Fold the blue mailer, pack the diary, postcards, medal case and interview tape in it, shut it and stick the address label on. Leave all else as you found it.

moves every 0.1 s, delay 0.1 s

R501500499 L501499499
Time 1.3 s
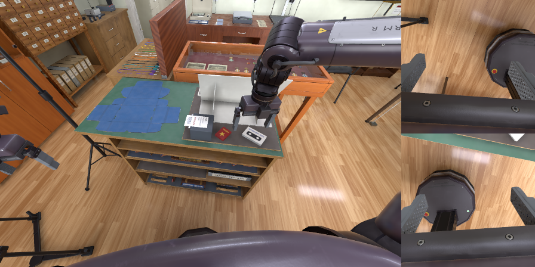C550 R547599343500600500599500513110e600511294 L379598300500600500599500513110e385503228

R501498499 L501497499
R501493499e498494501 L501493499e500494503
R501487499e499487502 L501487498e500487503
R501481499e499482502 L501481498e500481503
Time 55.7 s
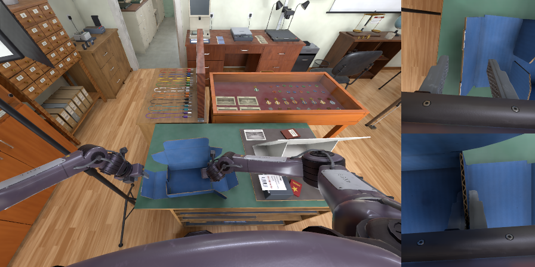C550 R514692340495592538599500514003e587593299 L428676325520597516597479512050e379573258

L529517503502500487500
L521507503502500491500
L507502501501500497500
hold
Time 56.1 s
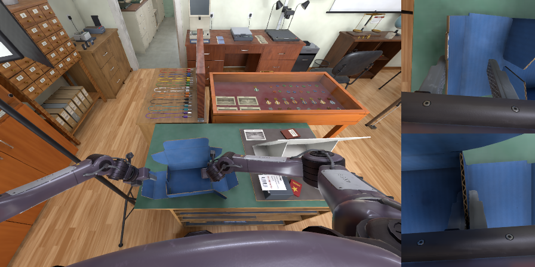C550 R514692340495592538599500514003e587593299 L436683326532593518593466511050e382579258

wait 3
L501500501
hold
L501500501
hold
hold
L509514502498500505500
L516527503496500509500e521515525
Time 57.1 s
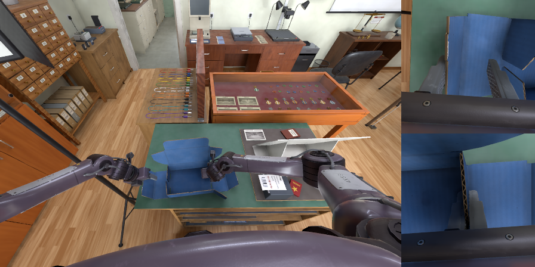C550 R514692340495592538599500514003e587593299 L437683326532593518593466511050e382579259

L516524502497501510500
L511513502498500509500
L509505500499500505500
L510502501
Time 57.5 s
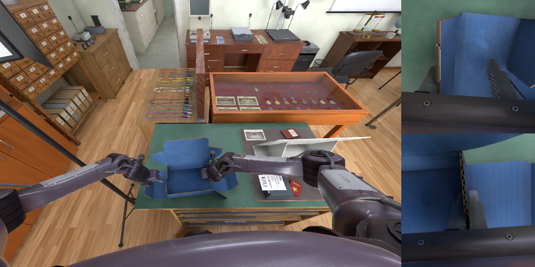C550 R514692340495592538599500514003e586593299 L442692327518597514597481512051e390585268

L507498501501500496500
L506493501501500491500
L506486501503500486500
L507482501505499482536
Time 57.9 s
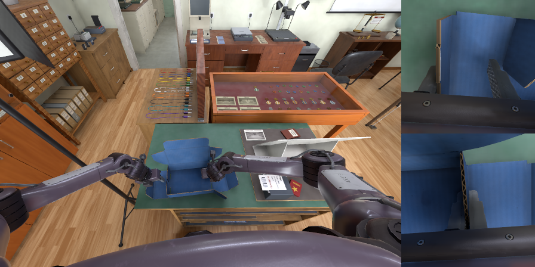C550 R514692340495592538599500514003e587593299 L444691327522597514596476512052e390585267

L510480501506499480500
L514478502508498479500
L523472503509496478500
L527468503510495479500
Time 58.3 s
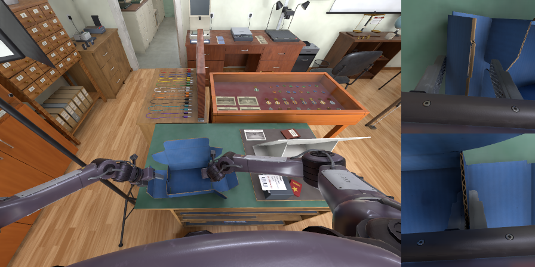C550 R514692341495592538599500514003e587593299 L446683327546586524586451511066e383582257

L530468503511494480500
L529471503510493481500e495500484
L528478504509492484500
L525489504509491487486
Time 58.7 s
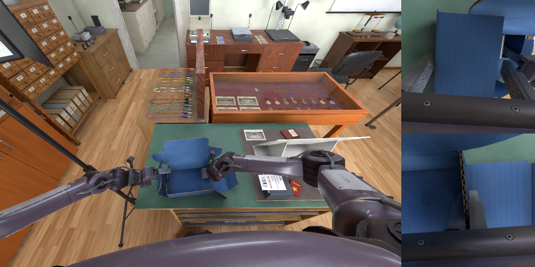C550 R514692341495592538599500514003e587593299 L457670329565564540567426508088e379581248

L515505502507492494500
L505519500504495502475
L502522500501497509500
L505521499499499514485
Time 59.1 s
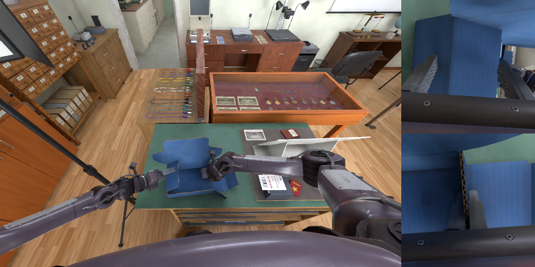C550 R514692341495592538599500514003e587593299 L462672330563555555562422508065e382587246

L506518500498501517500
L506515499497502517500
L504512500497501517497
L503510500497501517492
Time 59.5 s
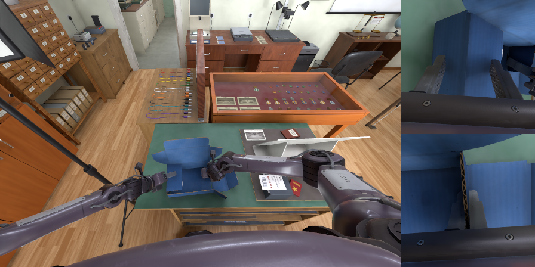C550 R514692341495592538599500514003e587593299 L462678330548569554578438509058e383588249

L502511500497501516500e508504515
L502512500498501515490
L499514500498501513500
L500514500498501510490
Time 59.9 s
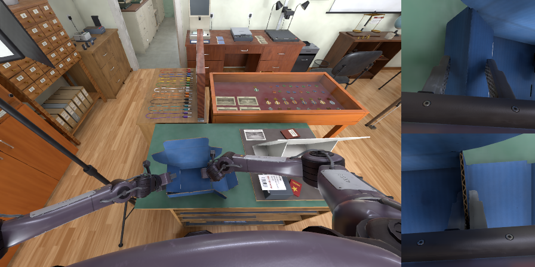C550 R514692341495592538599500514003e587593299 L462682330527582551592462511042e387591255

L498514500498501511490
L498513499498501512490
L497515499497500516490
L497516499497501519490
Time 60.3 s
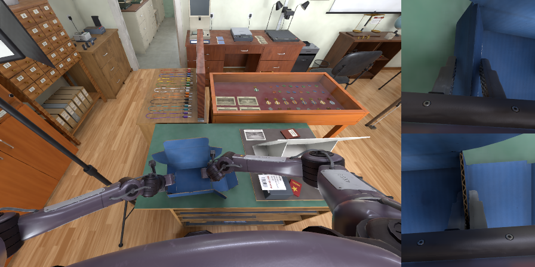C550 R514692341495592538599500514003e586593300 L460685330515586550596477512027e390593257

L496516499497501516490
L497516499498501510490
L497516499
L499516499
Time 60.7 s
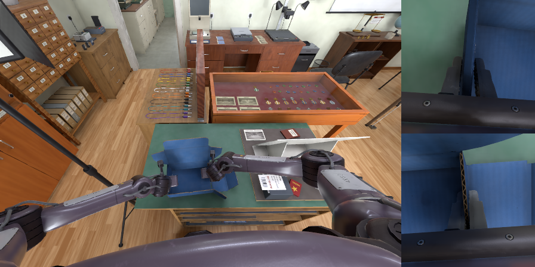C550 R513692341495592538599500514003e586593300 L459689330495588547599499512015e396597262

L499508499e502500504
L499501499499501501495
L499500499499501501500
L500500499500501500505
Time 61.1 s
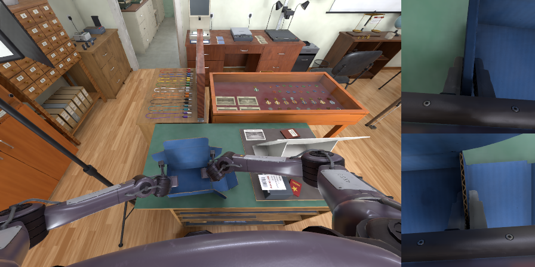C550 R513692340495592538599500514003e586593299 L459690329494588547599500512013e396597263

hold
hold
L500506500
L500512500500501501510
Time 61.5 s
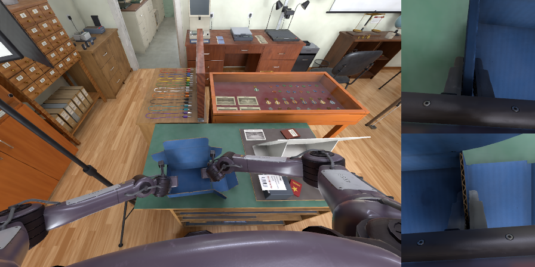C550 R514692340495592538599500514003e587593299 L459690329494588546599500512011e396597262

L498517499499501507504
L497521499499501512500
L498520499499500510500
hold
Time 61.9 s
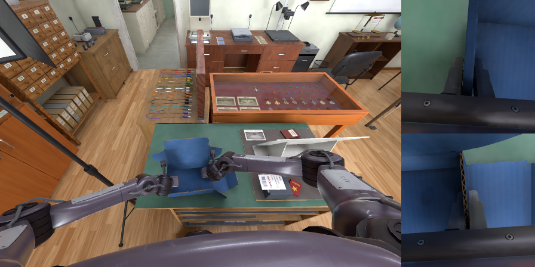C549 R514693342495592538599500514003e586593300 L458691330489588545599507511013e399599265

hold
hold
hold
hold
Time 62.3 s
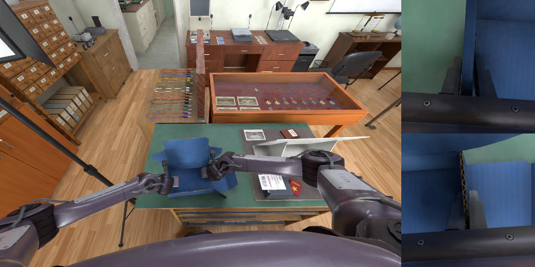C550 R514692342495592538599500514003e586593300 L458692330487590543599509510016e400600265

hold
hold
hold
hold
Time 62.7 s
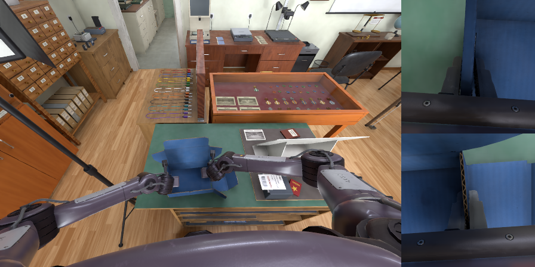C550 R514692342495592538599500514003e586593300 L458692330487590542599509510016e400600264

hold
hold
hold
hold
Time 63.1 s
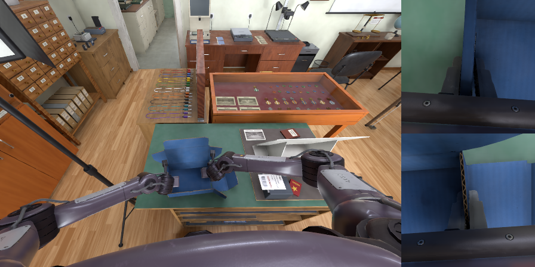C550 R514692342495592538599500514003e586593300 L458692329487590542599510510016e400600264

hold
hold
hold
hold
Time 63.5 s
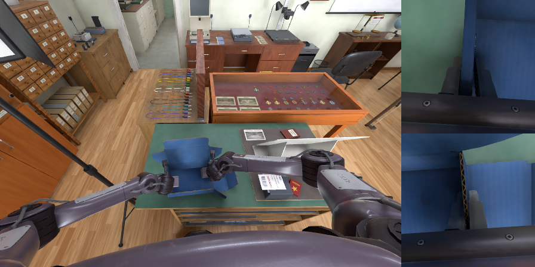C550 R514692341495592538599500514003e586593300 L458692329487590542599510510016e400600264

L502505502504499496493
L504496502505498491500
L501495502505499494500
hold
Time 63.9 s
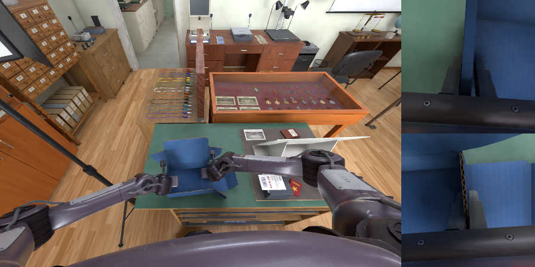C550 R513692340495592538599500514003e586593299 L459691328494590543599501512016e397598262

L499499500
L502500500
L502505500e502499505
L501511500500500501506
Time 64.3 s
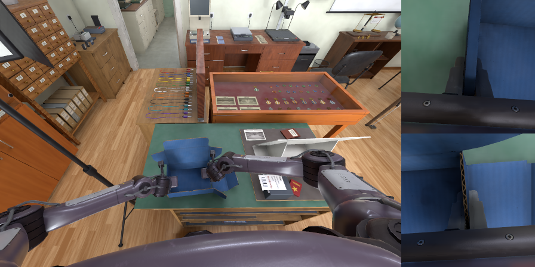C550 R514692340495592538599500514003e587593299 L459690329495589546599500512010e396597262

L499516500499500507500
L498518499499500512500
L498518499499500510500
hold
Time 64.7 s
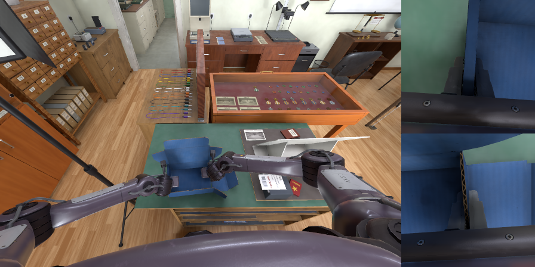C549 R514692342495592538599500514003e586593300 L458691330488589545599508510016e400599265

hold
hold
L500516501
hold
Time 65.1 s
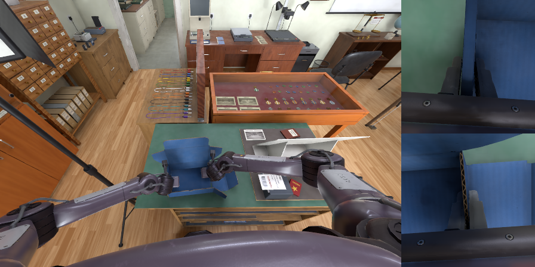C550 R514692342495592538599500514003e586593300 L458692330487589543599510510016e400599265

hold
R500507499499499500519 L500511501
R500503499 L500506501
hold
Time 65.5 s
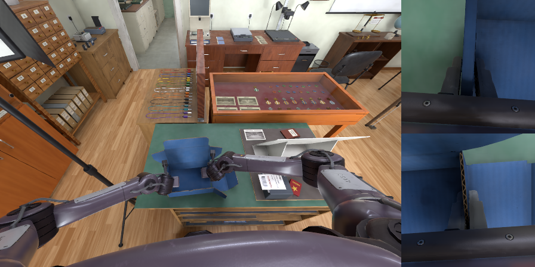C550 R514692341495592538599500514003e586593300 L458691329487589543599510510016e400599264

R501499498500500500500 L500506502
R501480491e508493500
R502459485499500501484e516488499
R503450480496499504500e522486495
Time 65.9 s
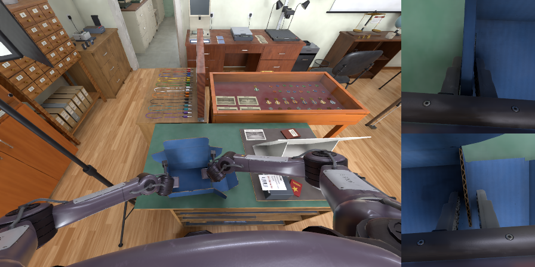C550 R514688338495592538599500514022e589592298 L458691328487589543599510510016e400599263

R505453474492499507500e525486492
R510468464489499509500e529486486
R514485454488499511500e534486478
R515495448487499511500
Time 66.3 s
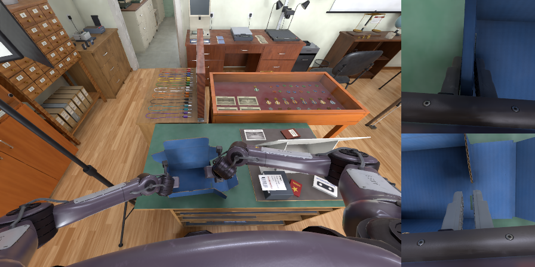C550 R517670326486595528598511515005e600586294 L458691328486589543599510510016e400599263

R515502448487499511500
R513517458489499510500
R510534470491499509500
R506546485494499506500
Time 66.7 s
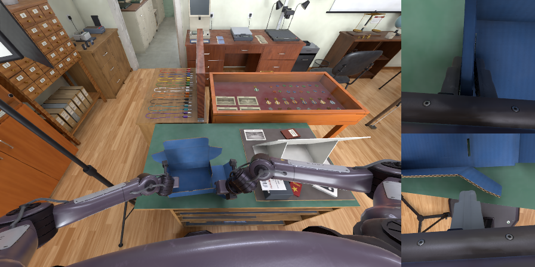C550 R523672305470595510595529512000e614581282 L458691329486589544599511510016e399599263

R504549499
R511530514500500500500
R519509525e501494505
R516500533
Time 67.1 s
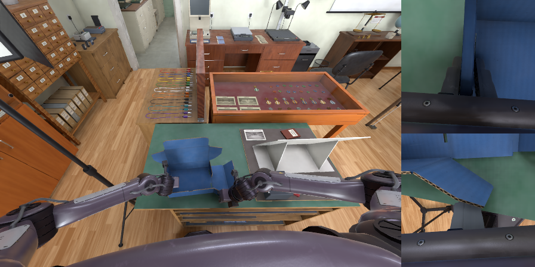C550 R527690306465594505593534511000e613584280 L458691328486589544599510510016e400599263

R505499537
R491499536
R480498533 L499507500
R471499523
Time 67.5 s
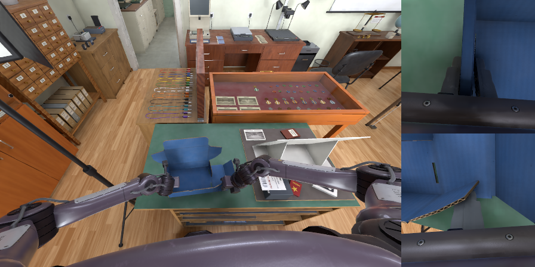C550 R528689319465594505593534511000e609585285 L458691329486589544599511510016e399599263

R465499514
R463500501e476510515
R464499491
R471500483
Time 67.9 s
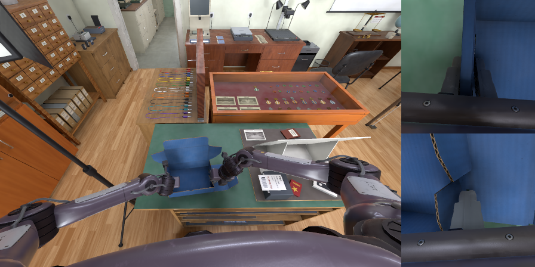C550 R514689325465594505593534511000e598590292 L458691328485589544599511511016e400599263

R479501478
R488501480
R495498488
R505486505
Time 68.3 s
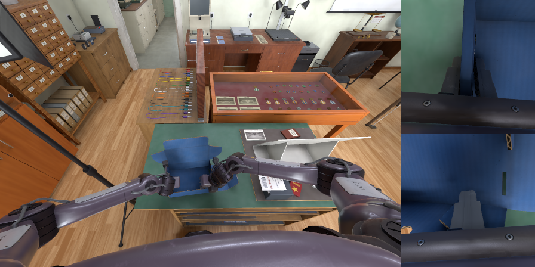C550 R504689318465594505593534511000e595594292 L458691328485589544599511511016e400600263

R514473520500500500540
R520467521500500500540
R522468512500500500540
R522469508500500500540e519479499
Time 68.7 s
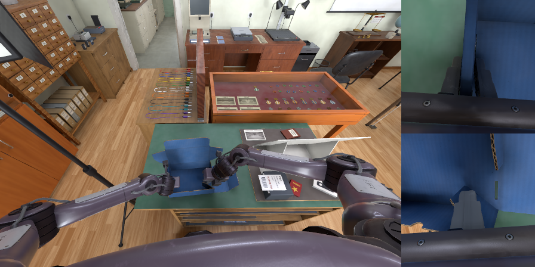C550 R509679323465594505593534511000e599589292 L458691328486589544599511510016e400599263

R523471509500500500540
R529481514501500497540
R537492518501500495531
R541499519501500494500
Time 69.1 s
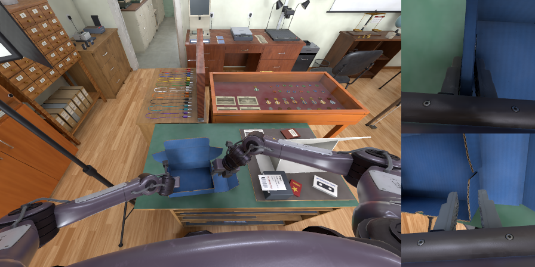C550 R520667328467594506594532512033e607580291 L458691329486589544599511510016e400600263

R542503518502501494500
R542508515502501494500
R539513511502500495500
R524526506503500497500e501502497
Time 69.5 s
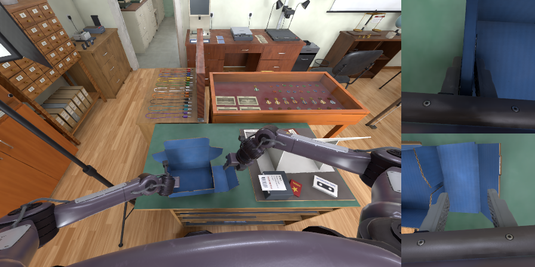C550 R539669336475596509596524511050e612576288 L458691328486589544599511510016e400599263

R505536501502501500500
R484530498501501507500
R471518496499500513500
R479507497499500510500
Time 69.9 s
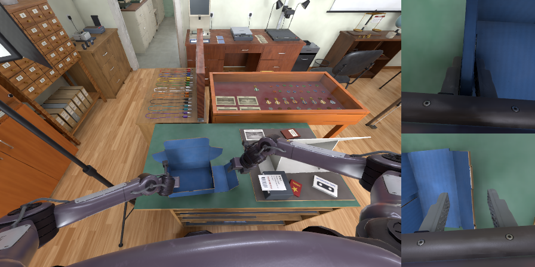C550 R541682337470595511595529511050e610581286 L458691328486589544599511510016e400599263

hold
hold
R499499500
hold
